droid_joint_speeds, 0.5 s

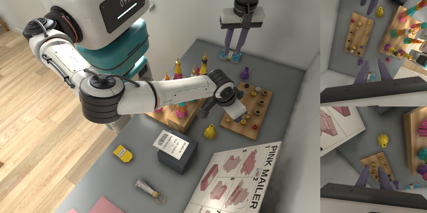R joints 93 20 -110 79 -83 46 0, 573 0 128, 23 37 -90, -85 53 0, 33. L joints 109 38 -106 97 105 -89 -4, 464 195 244, -5 6 -100, -87 -50 1, 33. Torso joints 403. Base. Camera 610 -468 773, -37 46 -81, 84 54 -8

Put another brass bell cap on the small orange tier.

[-0.31, -0.39, 0.10, -0.66, 0.09, -0.11, -0.36, 0.74, -0.38, -0.14, -0.06, -0.59, -0.18, 0.34, -0.41, 0.74, -0.001, 0.000, 0.000, 0.000]
